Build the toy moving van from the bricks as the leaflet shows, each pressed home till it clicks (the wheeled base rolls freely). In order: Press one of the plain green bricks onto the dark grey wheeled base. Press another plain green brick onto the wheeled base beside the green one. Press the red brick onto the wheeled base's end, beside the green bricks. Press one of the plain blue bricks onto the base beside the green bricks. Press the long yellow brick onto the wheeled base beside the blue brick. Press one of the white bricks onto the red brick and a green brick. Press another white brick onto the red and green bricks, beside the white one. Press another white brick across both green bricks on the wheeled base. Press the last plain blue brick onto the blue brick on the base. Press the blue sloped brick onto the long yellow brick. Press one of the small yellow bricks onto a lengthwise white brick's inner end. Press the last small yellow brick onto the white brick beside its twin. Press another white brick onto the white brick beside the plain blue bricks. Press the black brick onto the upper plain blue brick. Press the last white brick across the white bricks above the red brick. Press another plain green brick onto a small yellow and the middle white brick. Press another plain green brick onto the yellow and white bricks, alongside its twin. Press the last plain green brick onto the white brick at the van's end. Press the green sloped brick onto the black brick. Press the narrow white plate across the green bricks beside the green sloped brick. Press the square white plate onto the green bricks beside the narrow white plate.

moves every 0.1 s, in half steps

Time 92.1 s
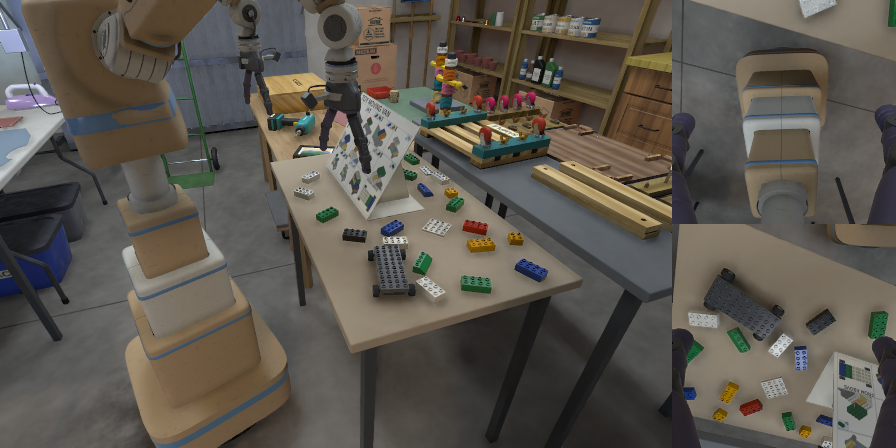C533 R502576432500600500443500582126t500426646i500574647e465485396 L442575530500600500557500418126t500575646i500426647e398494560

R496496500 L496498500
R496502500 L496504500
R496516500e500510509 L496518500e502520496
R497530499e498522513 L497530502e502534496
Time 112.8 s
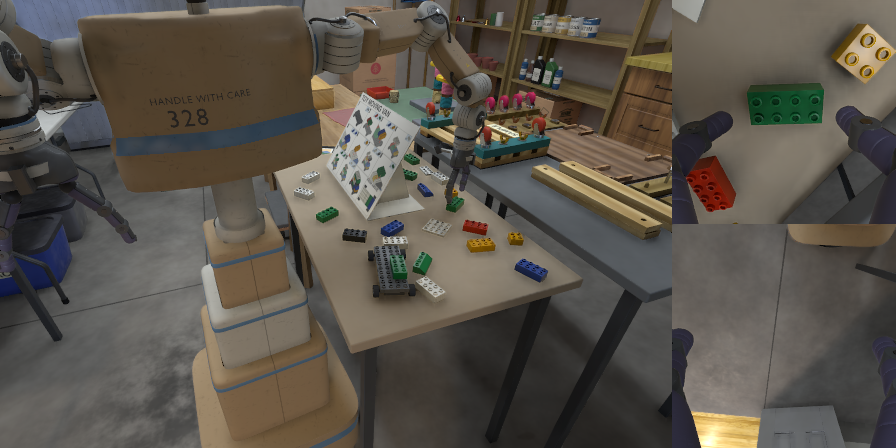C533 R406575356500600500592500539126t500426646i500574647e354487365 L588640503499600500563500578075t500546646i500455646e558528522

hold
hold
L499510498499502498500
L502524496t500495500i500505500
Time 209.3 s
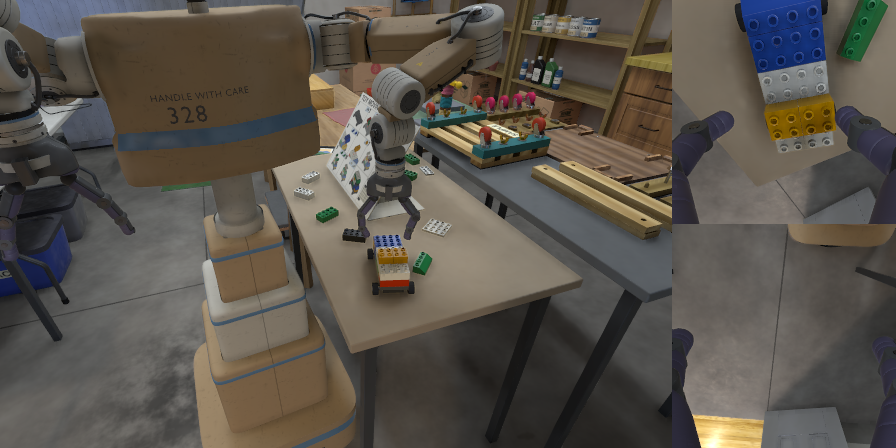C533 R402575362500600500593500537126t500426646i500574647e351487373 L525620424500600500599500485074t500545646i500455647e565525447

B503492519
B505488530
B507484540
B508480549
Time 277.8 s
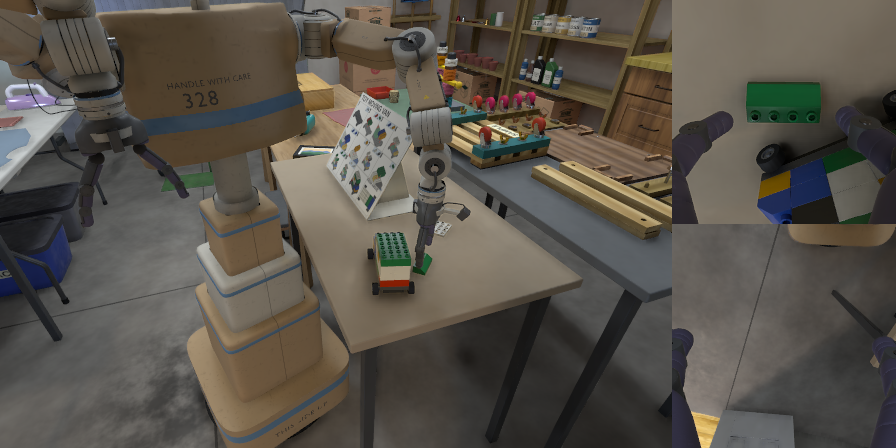C533 R416575386500600500583500556126t500426646i500574647e364487385 L550641432500600501455501411074t500546646i500455646e543537477

L498514501500512500500e491520496
L498502501e495508498
hold
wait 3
L498498505
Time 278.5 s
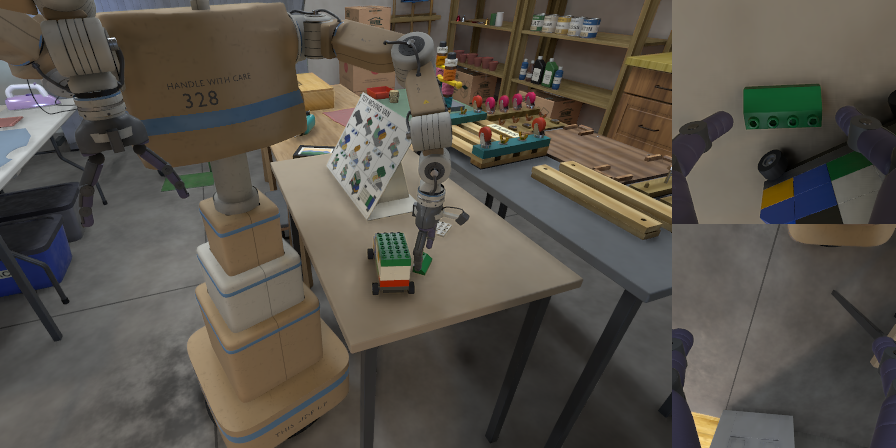C533 R416575386500600500583500556126t500426646i500574647e364487385 L550642432500600500452501412074t500546646i500455646e543540476

hold
hold
hold
L499512503
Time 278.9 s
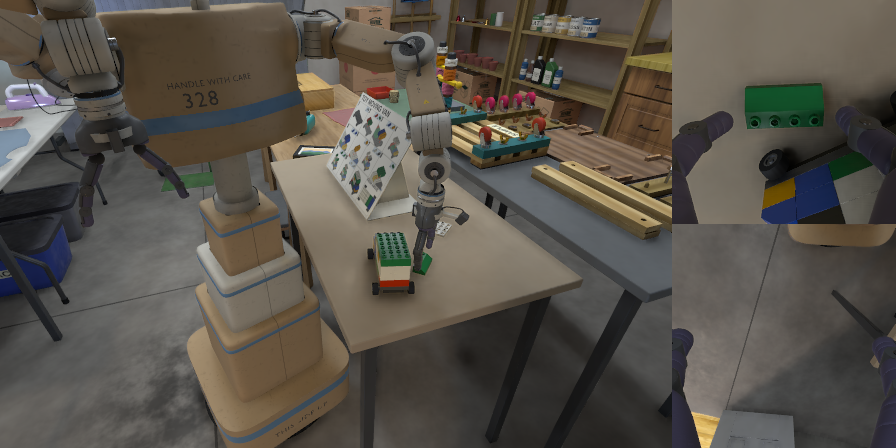C533 R416575386500600500583500556126t500426646i500574647e364487385 L549642432500600501452501412074t500546646i500455646e543540477

L499524503t500496500i500506501
L499524503
L498516504t500496499i500505500
L499508503t500496500i500505500
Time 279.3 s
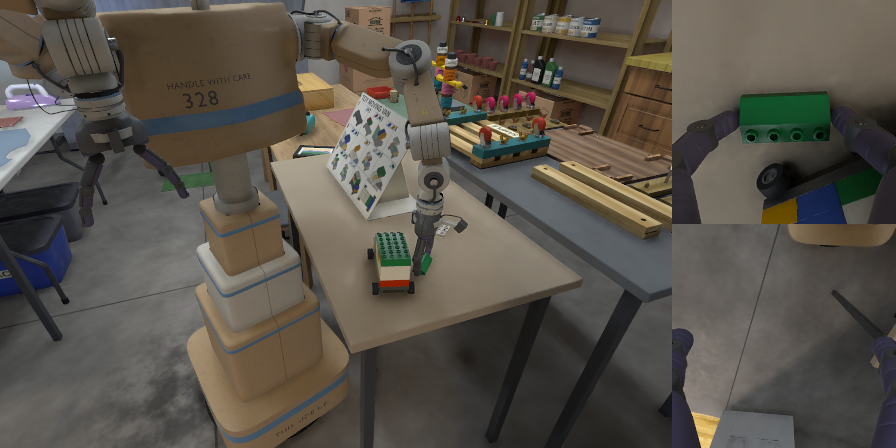C533 R416575386500600500583500556126t500426646i500574647e364487385 L549647433500600501452501412065t500542646i500460647e541543476

Lt500495500i500505500
Lt500495500i500505500
L498494504498498501500t500499500i500502500
L498482504498496501500t500488498i500518496
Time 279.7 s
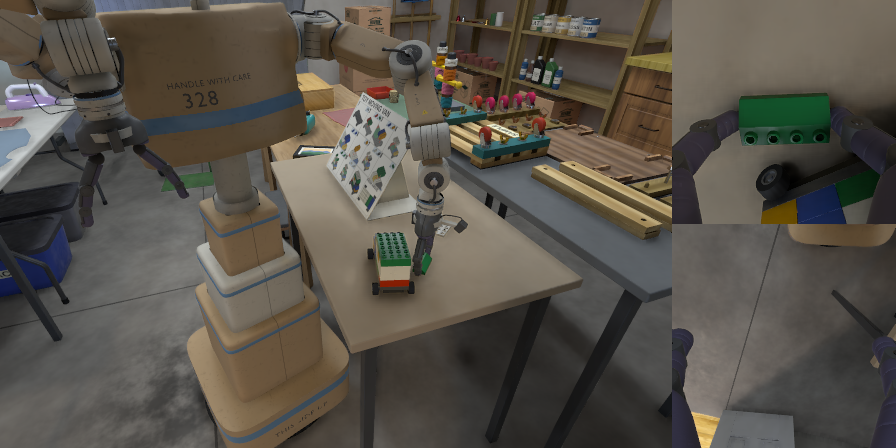C533 R416575386500600500583500556126t500426646i500574647e364487385 L549647433500600500453500412061t500540646i500462647e541544476

L498468501500490500500t500476494i500535489
L499450503500468500500t500468490i500545482
L499438503500446500500i500544483
L499434503500434500500t500467490i500546482
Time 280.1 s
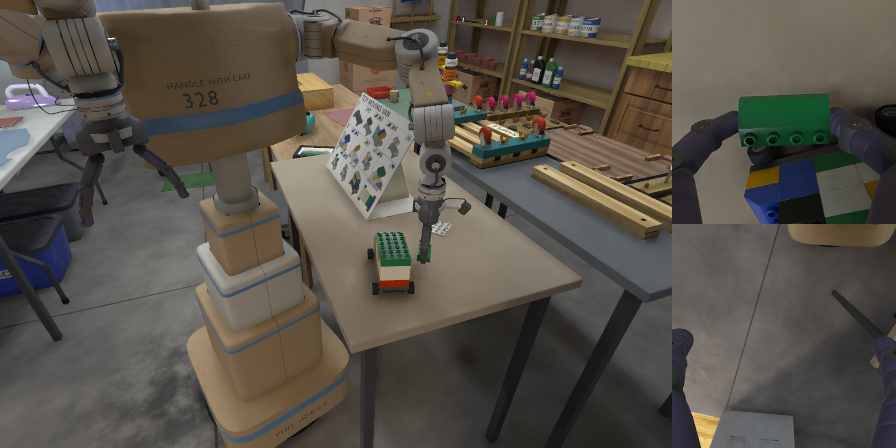C533 R416575386500600500583500556126t500426646i500574647e364487385 L550637433500600500480500402057t500537645i500464646e545538479

L498432504500426500500t500468490
L499430503500420500500
L497432502501420502500e504466502
L492436502501420502500e501458497
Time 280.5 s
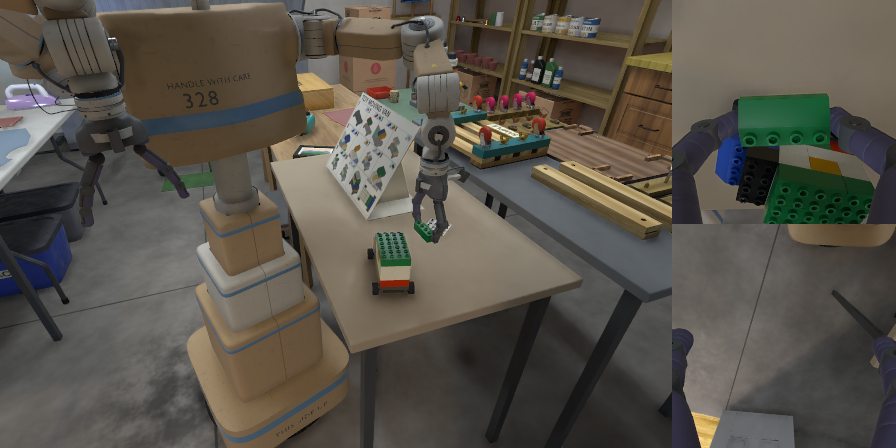C533 R416575386500600500583500556126t500426646i500574647e364488385 L549624433500600499531499405057t500537645i500464646e548531482

L483438503502418499500e495454496
L466450505502416499500e495456496
L448468509501418502500e493468495
L438478508501420502500e494476494
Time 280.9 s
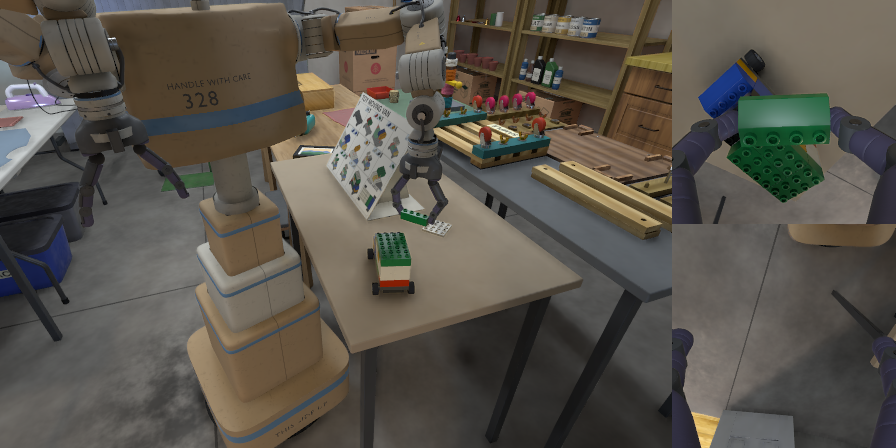C533 R416575386500600500583500556126t500426646i500574647e364488385 L543614433500600500580499440057t500537645i500464646e547522483

L436488509501424502500e491490489
L438500508500428500500e493504488
L447514507500436500500e487506482
L466522505501454502500e492508486
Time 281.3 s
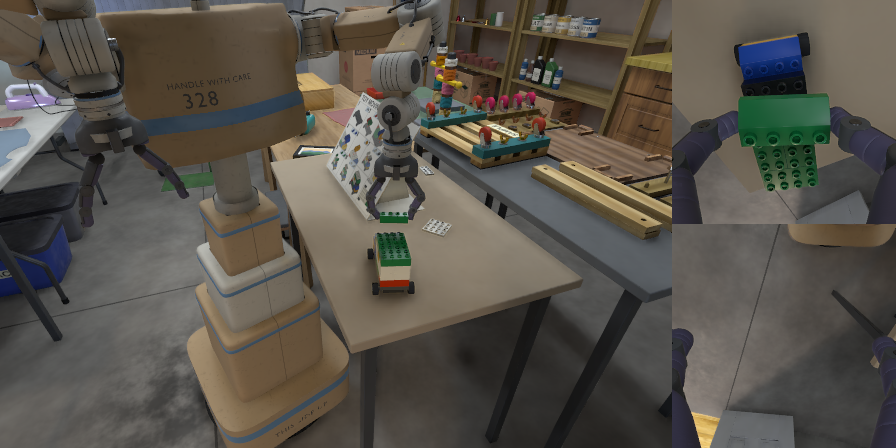C533 R416575386500600500583500556126t500426646i500574647e364488385 L530614434501600500599499488057t500537645i500464646e546521480

L484524504501474502500
L496514505500490500500
L499504503
hold
hold
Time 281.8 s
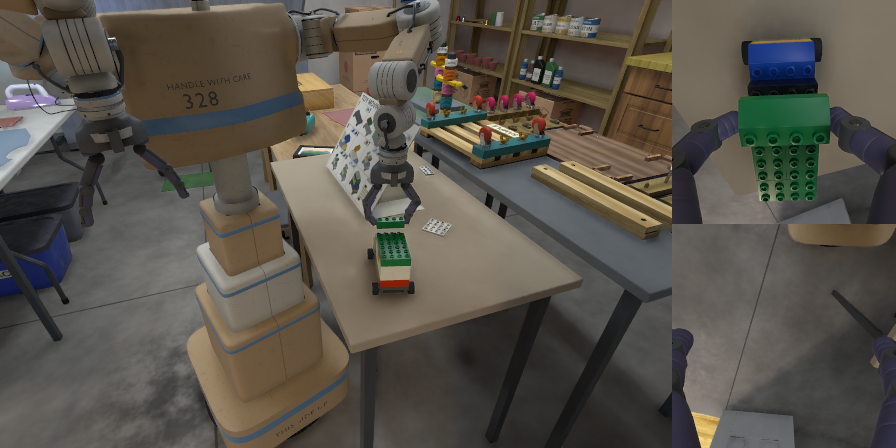C533 R416575386500600500583500556126t500426646i500574647e364488386 L528618435501600500600499500057t500537645i500464646e545523479

L498512501499500503500
L498524501
L497526499
L497520499
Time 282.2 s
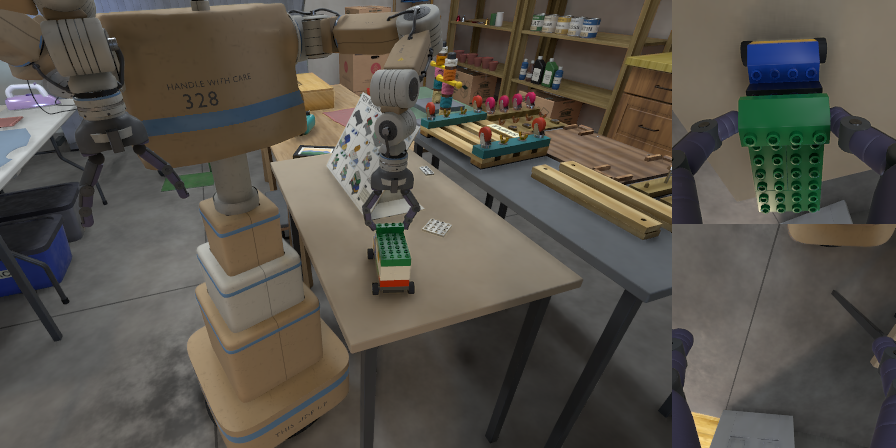C533 R416575386500600500583500556126t500426646i500574647e364488386 L528621434499600500600501500057t500537645i500464646e545526479

L496514500
L498508501
L504504502
L506500503
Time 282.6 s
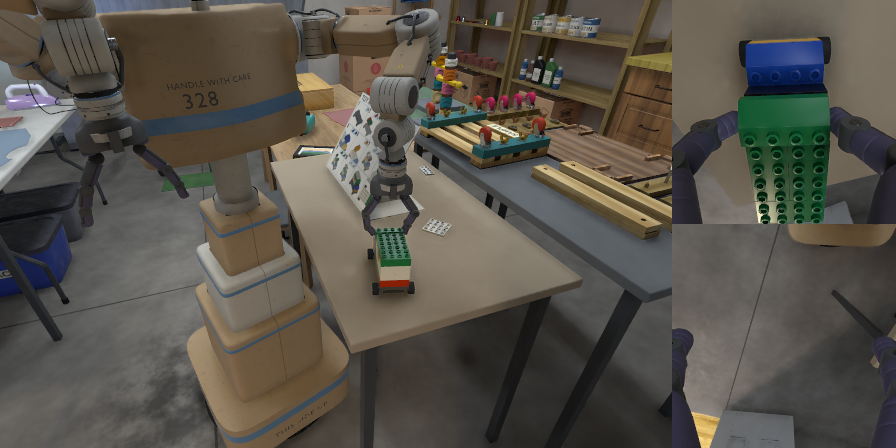C533 R416575386500600500583500556126t500426646i500574647e364488386 L528625434499600500600501500056t500537645i500464646e545528478

L502500503
L499502503
L498512504
L498520504
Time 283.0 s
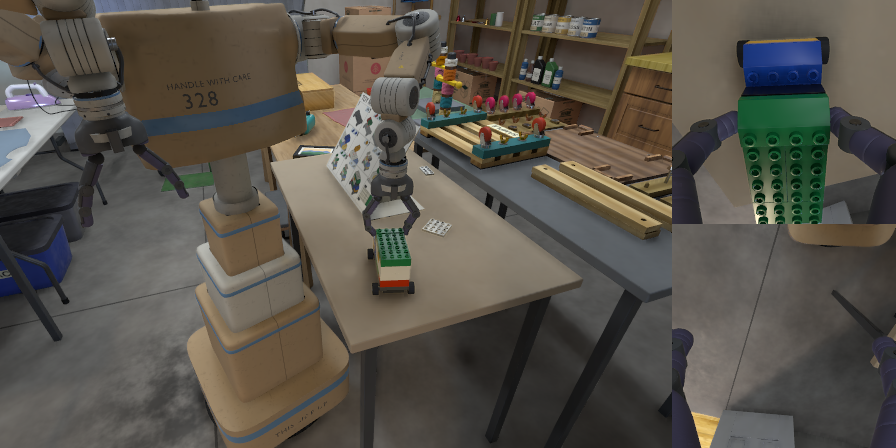C533 R416575386500600500583500556126t500426646i500574647e364488385 L528625434500600500600500500056t500537645i500464646e545529478

L498524504
L498524504
L498514505
L499504507
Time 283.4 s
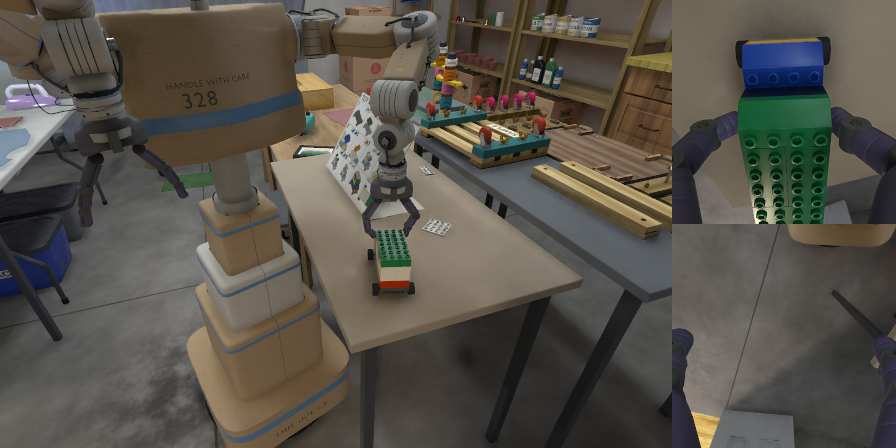C533 R416575386500600500583500556126t500426646i500574647e364488385 L528626433500600499600500500056t500537645i500464645e544529478

L499504507
L498504505
hold
hold
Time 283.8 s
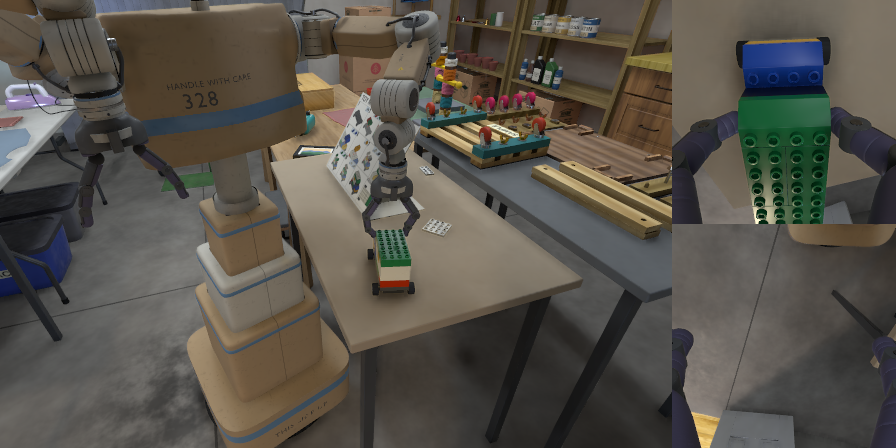C533 R416575385500600500583500556126t500426646i500574647e364488385 L528626434500600500600500500056t500537645i500464646e545529478

Lt500475494i500535489
L498502505t500492499i500513498
L498498505t500501500i500499500
Lt500503500i500497500
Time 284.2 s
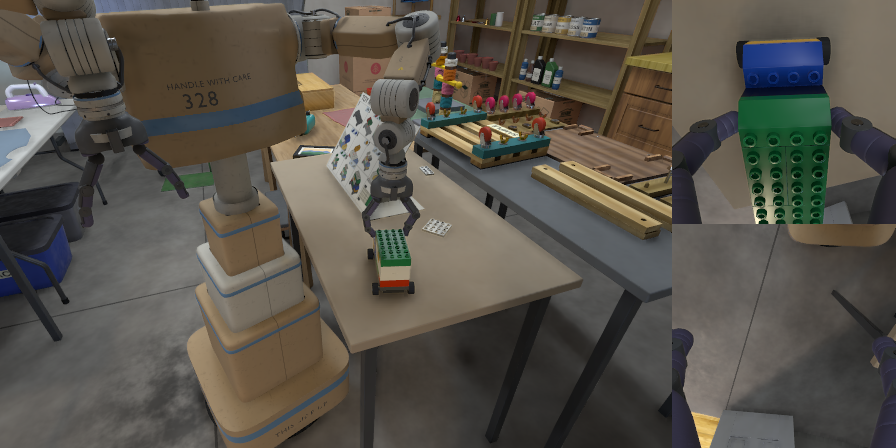C533 R416575385500600500583500556126t500426646i500574647e364488385 L528626434499600500600501500059t500539645i500463646e545529478

L499494503t500505500i500496500
L499480503t500508501i500492501
L502464503500498500500t500495501i500505501
L515450514500490500500t500488501i500512501
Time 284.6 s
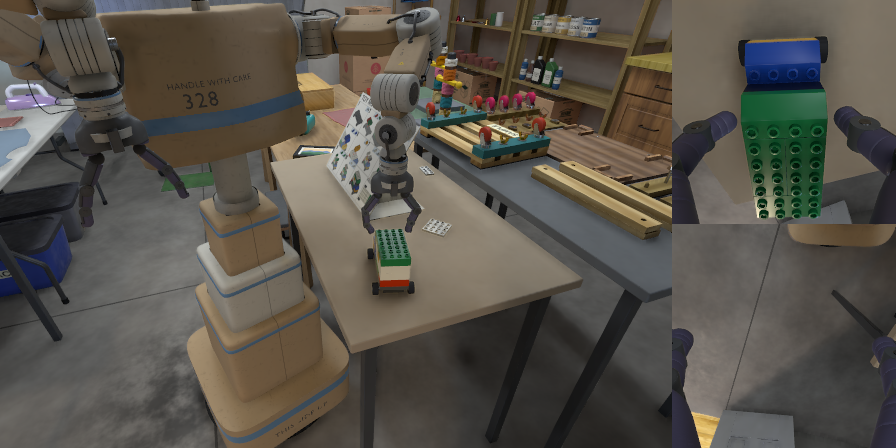C533 R416575385500600500583500556126t500426646i500574647e364488386 L528623434499600500600501500070t500545646i500458646e545527479

L533446530500484500500t500488500i500512500
L557462548500480500500t500488500i500512500
L577484562500478500500t500488500i500512500
L585500569500476500500t500488500i500512500
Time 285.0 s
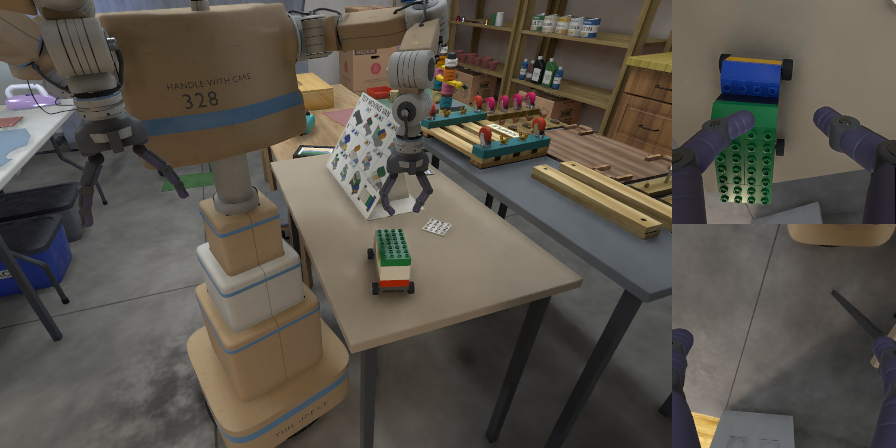C533 R416575386500600500583500556126t500426646i500574647e364488386 L539615443500600499599501515038t500527646i500473647e552523491

L586504571500472500500t500494500i500505500
L585508569500470500500t500488496i500518494
L584512567502470499500t500495500i500505500
L584516567502466499500t500491497i500514495
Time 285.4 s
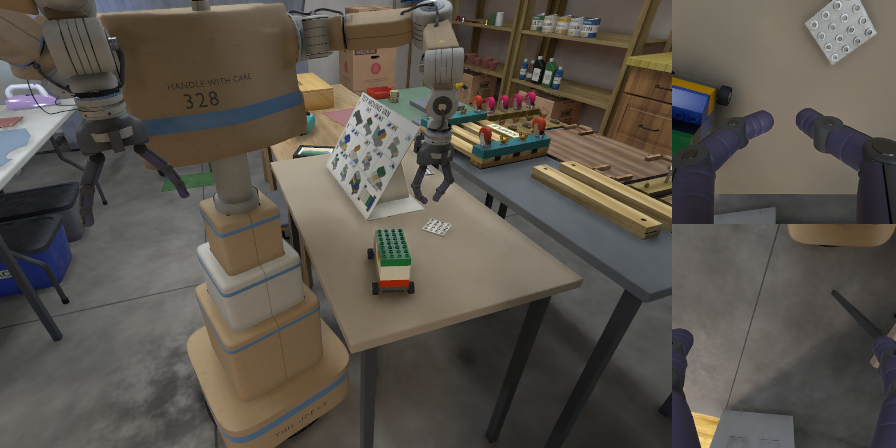C533 R416575386500600500583500556126t500426646i500574647e364488385 L556616456499600499595501533015t500517645i500485645e558525507

L585516569502464499500t500502502i500497503
L582514568500464500500t500493497i500511496
L582514568499464498500t500503502i500494503
L581514567501464497500
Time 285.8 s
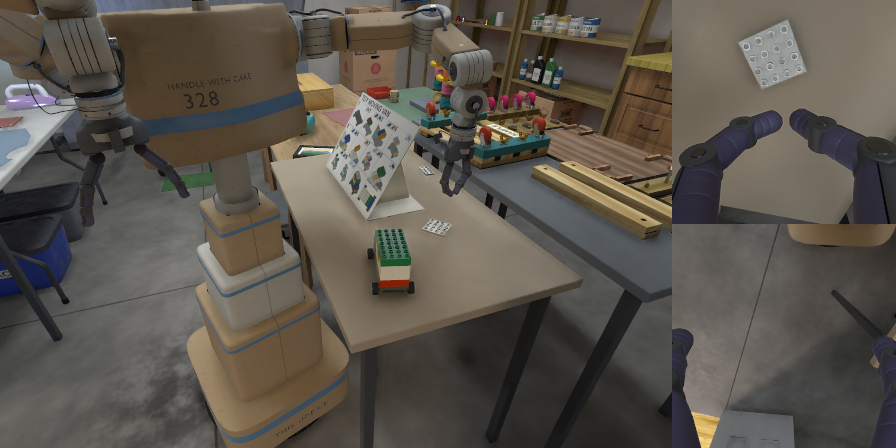C533 R416575386500600500583500556126t500426646i500574647e364488385 L577621472499600499581501559003t500511644i500492644e560528518

L580514568502462499500
L568516576502460499500
L548514585501462497500t500501500
L519514599501462497500
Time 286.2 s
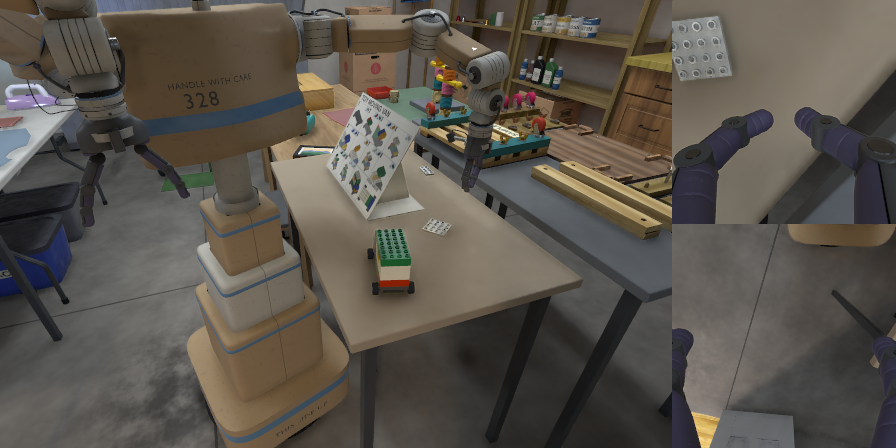C533 R416575386500600500583500556126t500426646i500574647e364488385 L592625489499600500560501580015t500516646i500484647e560531525

L495514604501462497500
L482514607499462498500
L481514605500464500500
L480514608500464500500
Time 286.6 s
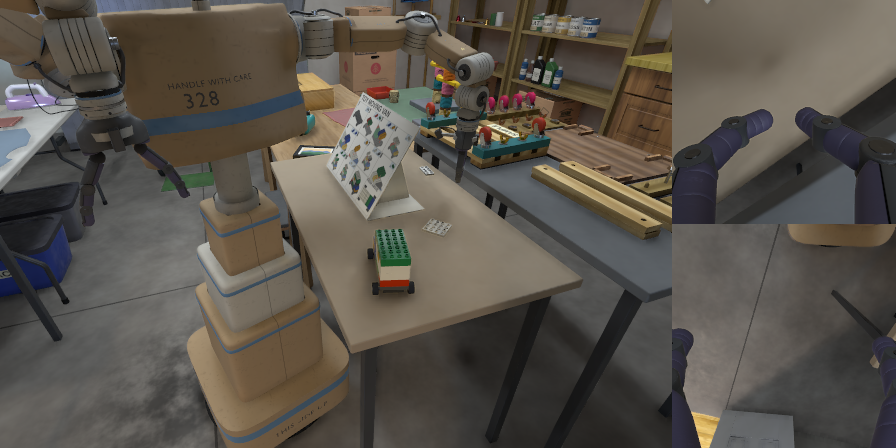C533 R416575386500600500583500556126t500426646i500574647e364488385 L590629512500600499536501593015t500516646i500484647e556533545

L480514608500464500500
L481512605500466500500
L479514609502466499500
L479514606502470499500
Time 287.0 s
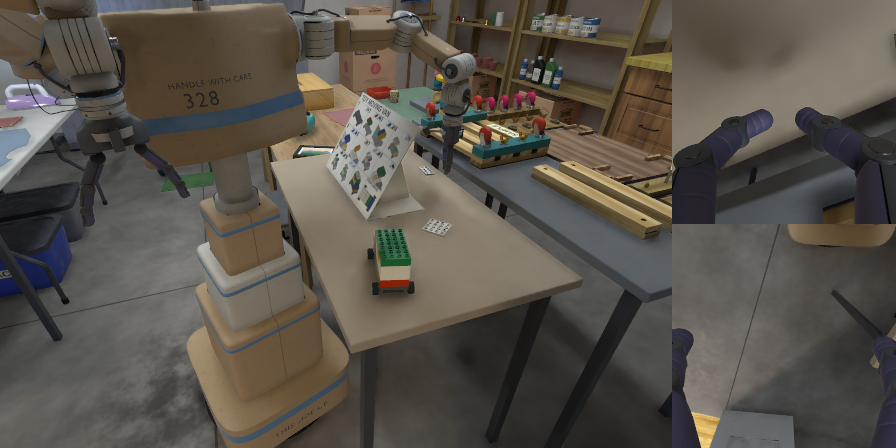C533 R416575386500600500583500556126t500426646i500574647e364488385 L587632535500600500510500599015t500516646i500484647e549534561

L479514609500472500500
L481514605500474500500
L483516604500476500500
L482524595500478500500
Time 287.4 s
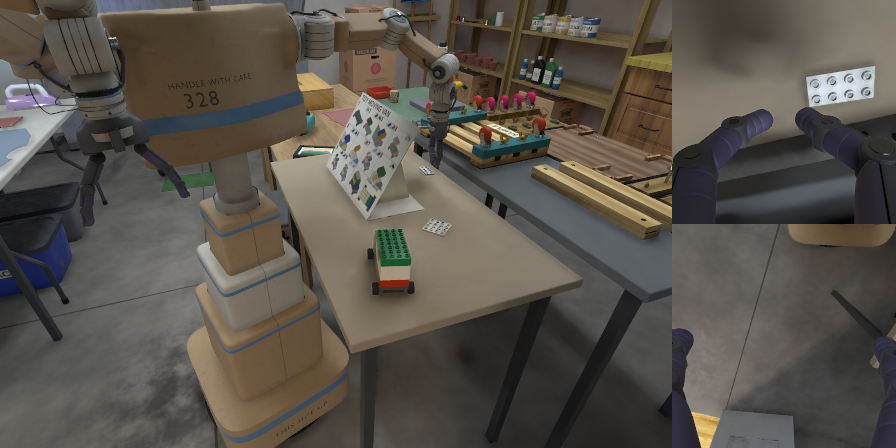C533 R416575386500600500583500556126t500426646i500574647e364488385 L583636557500600500490500600015t500516646i500484647e541533571

L486530577500480500500
L491532544502488499500
L495528519502494499500
L496516505
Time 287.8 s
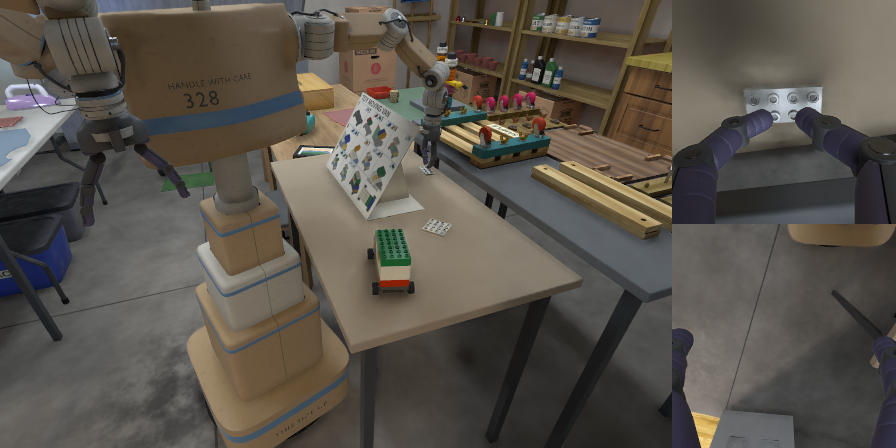C533 R416575386500600500583500556126t500426646i500574647e364488385 L581644569500600500480500598016t500516646i500484647e541534571

L498502501
hold
hold
L497502499
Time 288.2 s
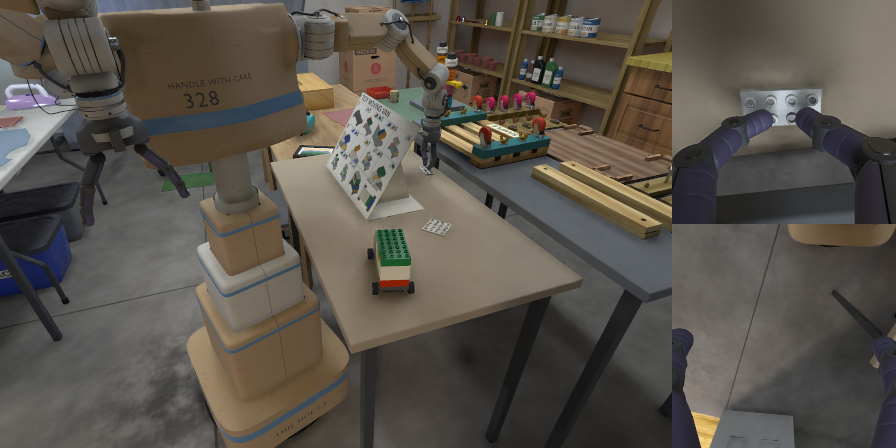C533 R416575386500600500583500556126t500426646i500574647e364488385 L581645569500600500480500598016t500516646i500484647e542534571

L496510498t500495500i500505500
L498508497
L497502499i500505500
Lt500495500i500505500e508496493
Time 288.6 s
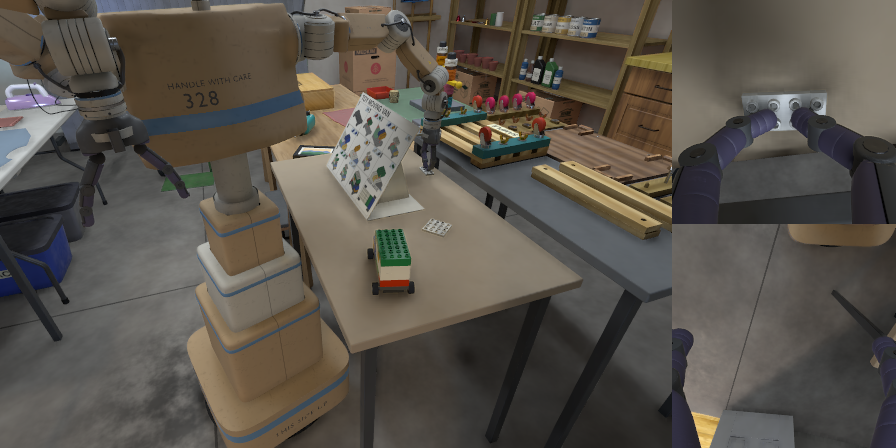C533 R416575386500600500583500556126t500426646i500574647e364488385 L581646568500600500480500598009t500513646i500487647e543535569

Lt500494500i500506500
hold
L497496499t500493499i500502499
L498484497500502500500t500494497i500508496
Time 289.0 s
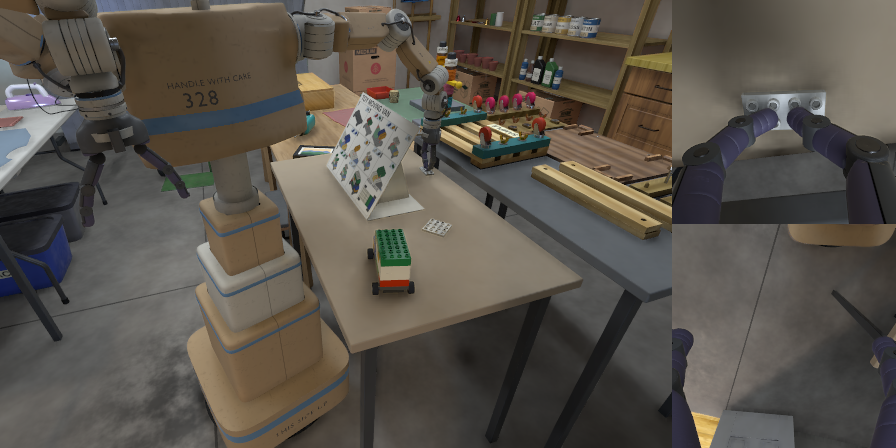C533 R416575386500600500583500556126t500426646i500574647e364488385 L581646568500600500480500598006t500510647i500487648e543534569

L499470489500508500500t500489494i500518491
L496460465500522500500t500484491i500528486
L494458437500538500500t500482491i500529485
L496462408500554500500t500482491
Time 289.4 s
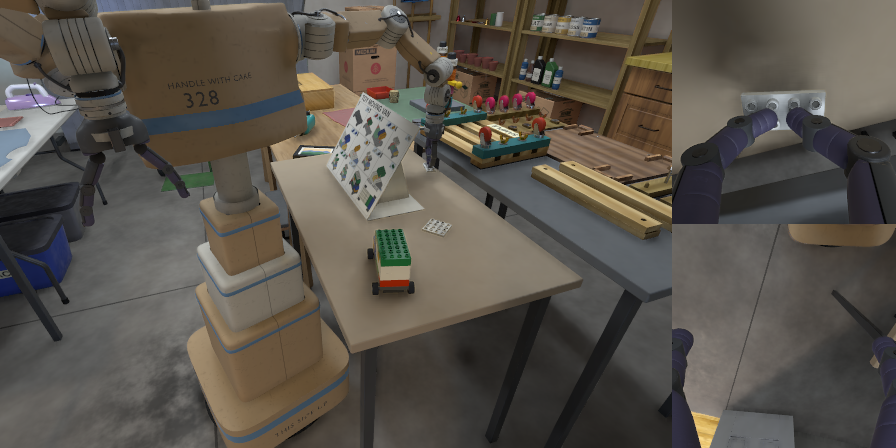C533 R416575386500600500583500556126t500426646i500574647e364488385 L581638559500600500501500600006t500510646i500488648e541532571

L498470391500562500500
L498474379500572500500
L497474380500576500500
L496474383500580500500
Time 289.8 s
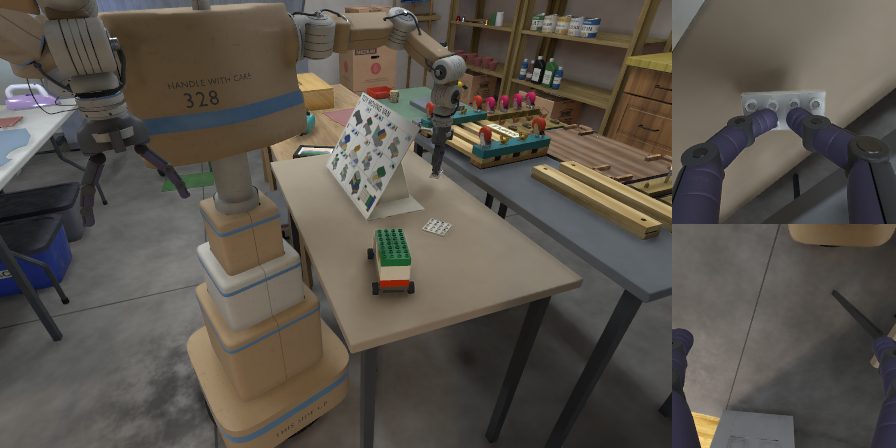C533 R416575386500600500583500556126t500426646i500574647e364488385 L581633533500600500553500585006t500510646i500488648e546532565

L496472378500584500500
L496474383498580501500
L496474383498578501500
L496474383500572500500e537498410
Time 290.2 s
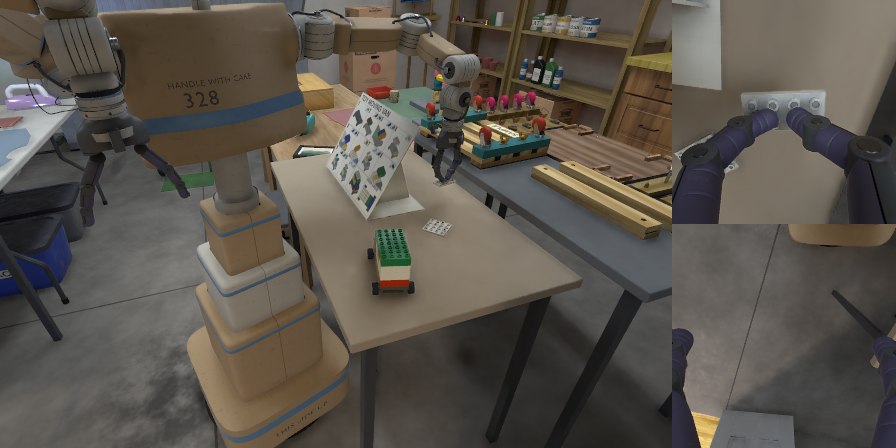C533 R416575386500600500583500556126t500426646i500574647e364488385 L580628507500600499592500540006t500510646i500488648e554535550

L495472381500566500500e530496403
L483472388500554500500e523496407
L462476393500544500500
L442472397499528498500e511486418
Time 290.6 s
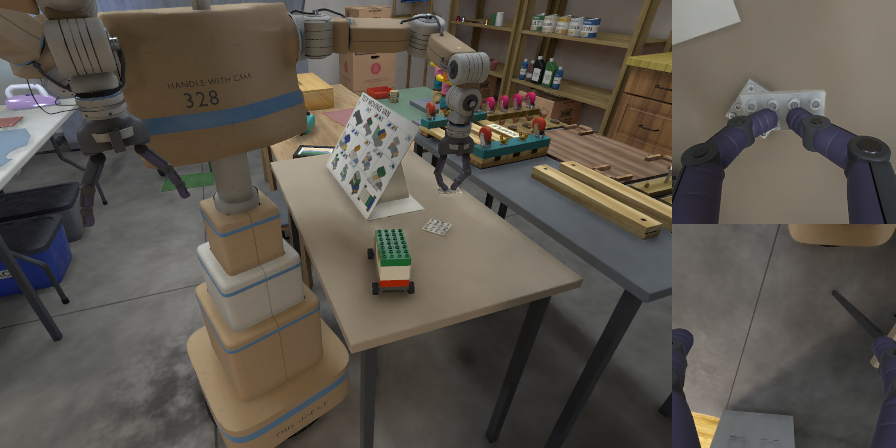C533 R416575386500600500583500556126t500426646i500574647e364488385 L576623482500600500600500503006t500510646i500488648e559534531

L427472408500510500500e504472422
Re504500500 L421472409e499460413
L419472410e493466410
L420474412e484468406
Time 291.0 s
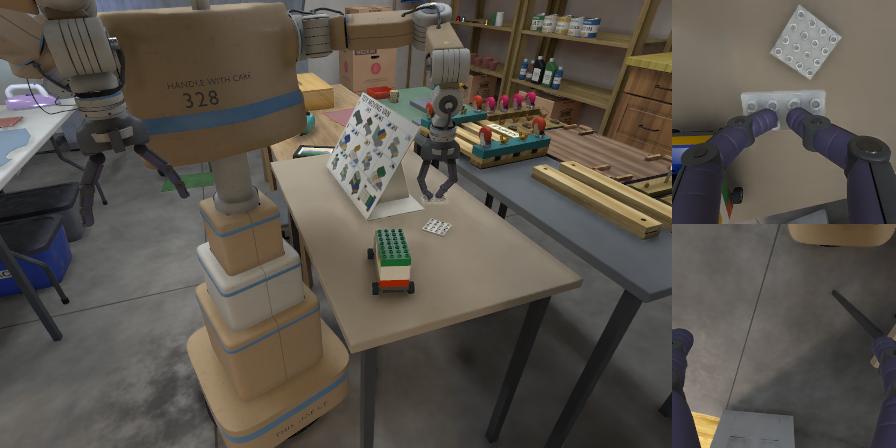C533 R416575386500600500583500556126t500426646i500574647e364487385 L559617462500600500600500500006t500510646i500488648e559527513

L420474412e478472404
L419474410e472484406
L419476410e461482403
L420478412e452480403
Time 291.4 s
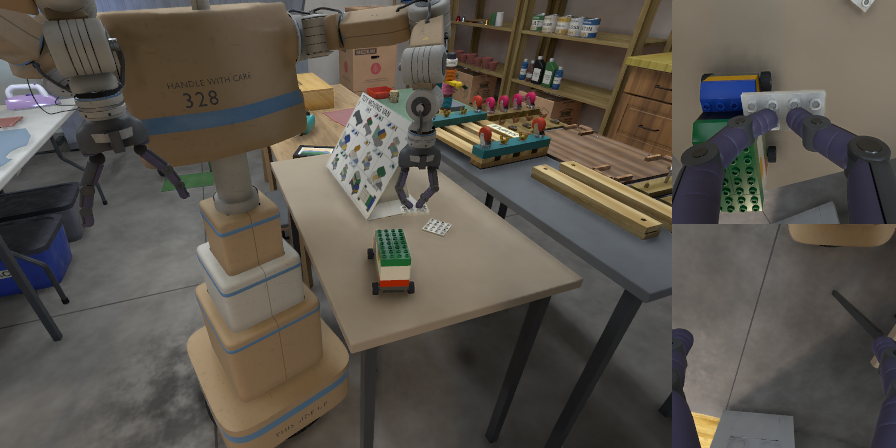C533 R416575386500600500583500556126t500426646i500574647e364487385 L542613443500600500600500501006t500510646i500488648e553522493

L422480411e444484405
L431494422
L444508437
L468520463
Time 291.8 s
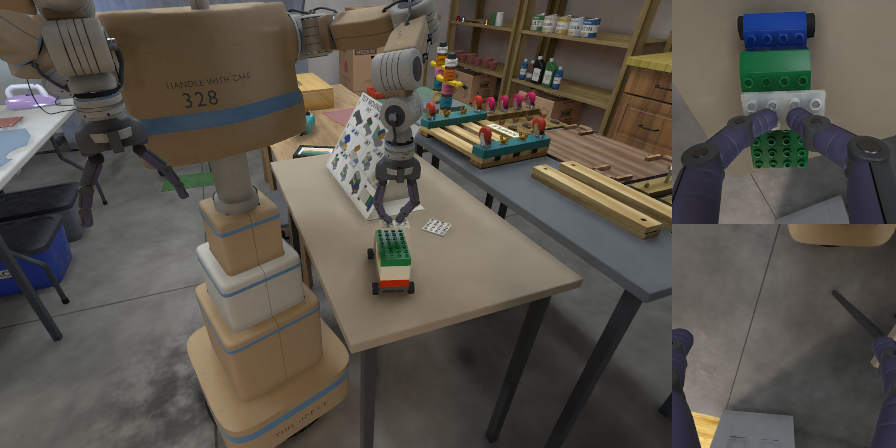C533 R416575385500600500583500556126t500426646i500574647e364487385 L529613427500600501600500501006t500510646i500488648e542521476

L487526489
L497518499
hold
hold
hold
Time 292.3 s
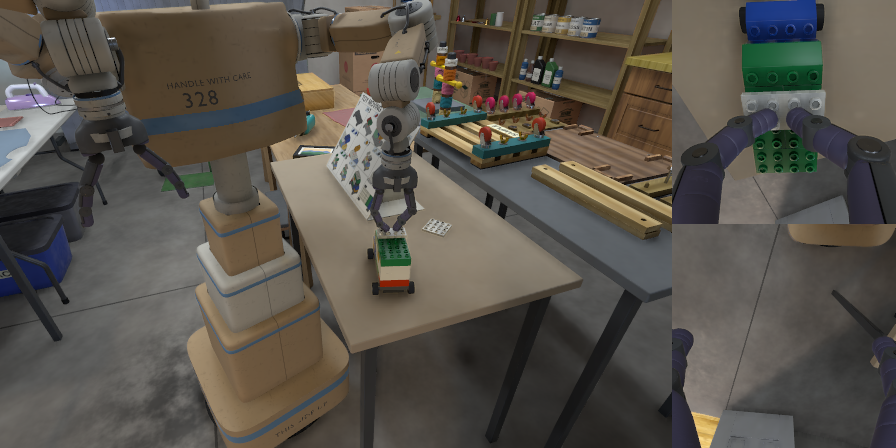C533 R416575386500600500583500556126t500426646i500574647e364487385 L528616426500600500600500501006t500510646i500488648e540523473

L500498504
L500502504501502502500
L500506504
L499506503
